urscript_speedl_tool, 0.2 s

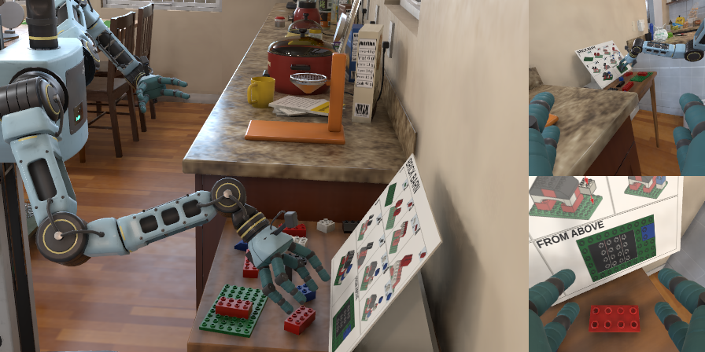R 91 605 1046, 66 64 -40, -52 0 -85, 76, tips 18 -46 131, 19 46 131, -19 46 131, -19 -46 131. L -273 441 1821, 48 7 -87, -86 21 -46, 112, tips 19 66 131, 19 -66 131, -19 -66 131, -19 66 131. Base. Camera 682, 1 35 94, 100 -3 0

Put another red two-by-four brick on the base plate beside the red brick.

speedl(in_tool([-0.041, -0.007, 0.026, 0.00, 0.00, 0.00]), a=5) # right
rq_move(80) # right
set_thumb([0.000, 0.000, 0.000]) # right
set_index([0.000, 0.000, 0.000]) # right
set_middle([0.000, 0.000, 0.000]) # right
set_ring([0.000, 0.000, 0.000]) # right
speedl(in_tool([0.000, 0.000, 0.000, 0.00, 0.00, 0.00]), a=5) # left
rq_move(0) # left
set_thumb([0.000, 0.000, 0.000]) # left
set_index([0.000, 0.000, 0.000]) # left
set_middle([0.000, 0.000, 0.000]) # left
set_ring([0.000, 0.000, 0.000]) # left
set_base([0.000, 0.000, 0.00])
